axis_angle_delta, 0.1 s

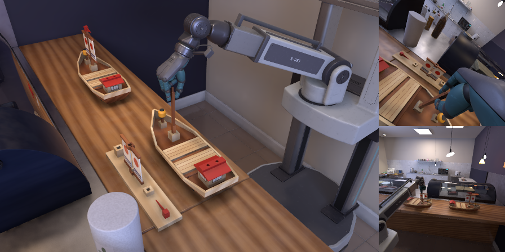R 660 -148 226, -6 2 -100, 100 -8 -6, 0, tips 15 37 122, 15 65 123, 7 33 70, -8 29 65, -17 31 57. Base. Camera 1161 624 787, -47 -65 -60, -81 59 0

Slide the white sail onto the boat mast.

position: 0.0 0.0 2.5; gripper: 1.0; thumb: 0.0 -1.1 0.0; index: 0.0 0.7 0.0; middle: 0.0 0.1 1.0; ring: 0.0 -0.1 0.6; little: 0.0 0.0 0.8
base: 0.0 0.0 0.0
